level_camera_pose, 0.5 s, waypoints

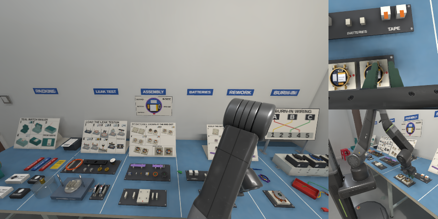R 383 672 443, 2 91 42, 100 0 -4, 20. Base. Camera 742, 0 35 94, 100 0 0
R596668361502591542600500496020 B500500500

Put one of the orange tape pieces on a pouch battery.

R600666386502586551600500496020
